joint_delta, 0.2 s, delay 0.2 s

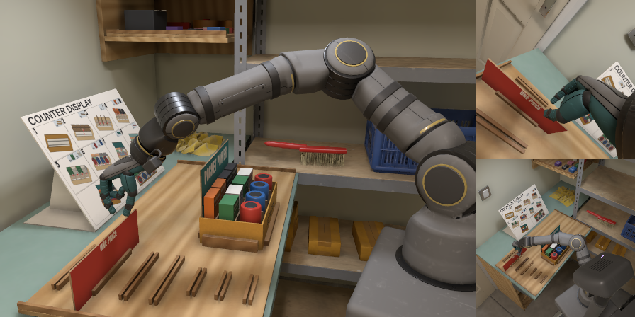R joints 21 51 63 86 -77 41 49, 600 204 132, 6 2 -100, 96 28 6, 7, tips 13 26 105, 13 54 106, 5 36 62. Torso joints 512. Base. Camera 77 688 461, 46 -83 -32, -87 -49 1

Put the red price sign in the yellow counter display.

R433537467461458494535501t500500500i500500500m500500500
